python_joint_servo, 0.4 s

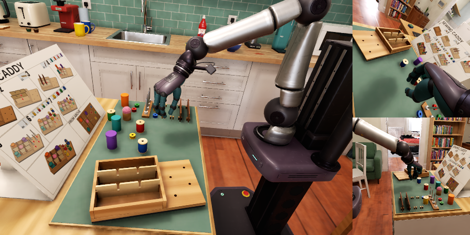R joints 42 6 32 111 37 41 -67, 488 10 951, 1 3 -100, 84 54 3, 15, tips 15 32 124, 24 62 125, 6 62 125, -10 40 66, -22 39 60. Torso joints 546. Base. Camera 551 626 1310, -13 -84 -52, -99 10 10
arm.servo_j([0.731, 0.101, 0.556, 1.944, 0.648, 0.712, -1.174])
arm.gripper.move(0.015)
arm.move_thumb(0.015, 0.032, 0.124)
arm.move_index(0.024, 0.062, 0.125)
arm.move_middle(0.006, 0.062, 0.125)
arm.move_ring(-0.010, 0.040, 0.066)
arm.move_little(-0.022, 0.039, 0.060)
torso.move(0.546)
base.move(0.000, 0.000, 0.000)

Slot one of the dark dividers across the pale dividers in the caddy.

arm.servo_j([0.825, -0.022, 0.448, 2.092, 0.680, 0.613, -1.072])
arm.gripper.move(0.016)
arm.move_thumb(0.015, 0.031, 0.124)
arm.move_index(0.024, 0.063, 0.125)
arm.move_little(-0.021, 0.039, 0.060)
